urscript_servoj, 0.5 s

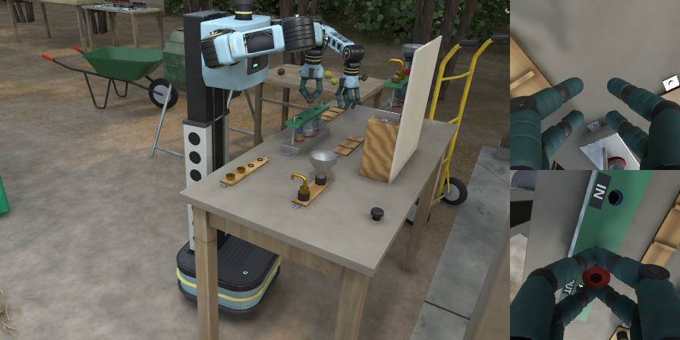R joints 106 3 -98 108 103 -78 91, 304 77 1021, 0 0 -100, 98 19 0, 0, tips 19 -2 130, 19 5 130, -19 5 130, -19 -2 130. L joints 92 77 -104 118 -95 79 2, 403 318 939, 0 0 -100, 77 -64 0, 21, tips 18 19 131, 19 -19 131, -19 -19 131, -19 19 131. Torso joints 736. Base. Camera 717 -1401 1481, -35 82 -46, 91 41 3
servoj([1.8560, 0.0576, -1.7166, 1.8795, 1.8029, -1.3642, 1.5852]) # right
rq_move(255) # right
set_thumb([0.019, -0.002, 0.130]) # right
set_index([0.019, 0.005, 0.130]) # right
set_middle([-0.019, 0.005, 0.130]) # right
set_ring([-0.019, -0.002, 0.130]) # right
servoj([1.6031, 1.3402, -1.8096, 2.0664, -1.6642, 1.3798, 0.0346]) # left
rq_move(207) # left
set_thumb([0.018, 0.019, 0.131]) # left
set_index([0.019, -0.019, 0.131]) # left
set_middle([-0.019, -0.019, 0.131]) # left
set_ring([-0.019, 0.019, 0.131]) # left
set_torso([0.736])
set_base([0.000, 0.000, 0.0000])

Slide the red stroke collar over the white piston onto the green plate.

servoj([1.7933, 0.0374, -1.7924, 1.8791, 1.7184, -1.3011, 1.6053]) # right
rq_move(254) # right
set_thumb([0.018, 0.005, 0.126]) # right
set_index([0.019, -0.006, 0.124]) # right
set_middle([-0.019, -0.005, 0.125]) # right
set_ring([-0.019, 0.008, 0.124]) # right
rq_move(206) # left
set_index([0.019, -0.019, 0.132]) # left
set_middle([-0.019, -0.019, 0.132]) # left
